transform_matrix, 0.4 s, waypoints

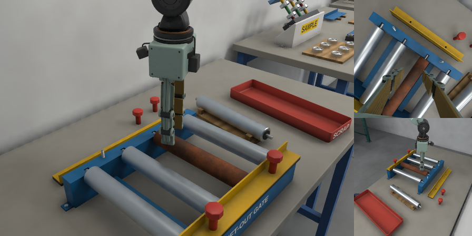R 747 469 139, 2 1 -100, 45 -89 0, 67. Base. Camera 224 1004 611, 59 -62 -51, -73 -69 -1
matrix: 0.892 0.453 0.018 0.747 0.453 -0.892 0.010 0.469 0.021 -0.001 -1.000 0.139; gripper: 0.067
base: 0.000 0.000 0.000

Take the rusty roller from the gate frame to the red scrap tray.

matrix: 1.000 0.024 0.001 0.671 0.024 -1.000 -0.001 0.455 0.001 0.001 -1.000 0.108
